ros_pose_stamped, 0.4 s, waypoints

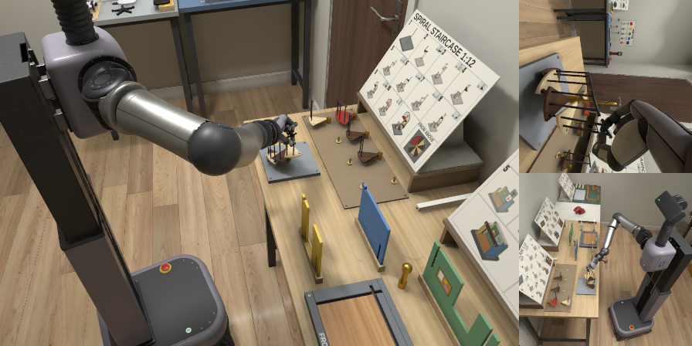R 493 -147 141, 70 -12 -70, 39 89 25, 0, tips 14 30 90, 16 44 92, 6 38 53, -8 36 47. Base. Camera 39 -964 856, 29 69 -67, 90 -43 -5
pose: {position: {x: 0.4926, y: -0.1466, z: 0.1408}, orientation: {x: 0.236, y: 0.891, z: 0.036, w: 0.385}}
gripper: {position: 0.0000}
thumb: {thumb_x: 0.0143, thumb_y: 0.0295, thumb_z: 0.0901}
index: {index_x: 0.0160, index_y: 0.0436, index_z: 0.0918}
middle: {middle_x: 0.0055, middle_y: 0.0376, middle_z: 0.0532}
ring: {ring_x: -0.0083, ring_y: 0.0358, ring_z: 0.0475}
base: {forward: 0.0000, left: 0.0000, turn_left: 0.000}

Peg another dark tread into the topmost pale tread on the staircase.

pose: {position: {x: 0.4927, y: -0.1467, z: 0.1413}, orientation: {x: 0.236, y: 0.891, z: 0.036, w: 0.386}}
gripper: {position: 0.0128}
thumb: {thumb_x: 0.0142, thumb_y: 0.0222, thumb_z: 0.0910}
index: {index_x: 0.0147, index_y: 0.0570, index_z: 0.0918}
middle: {middle_x: 0.0055, middle_y: 0.0365, middle_z: 0.0597}
ring: {ring_x: -0.0082, ring_y: 0.0345, ring_z: 0.0529}
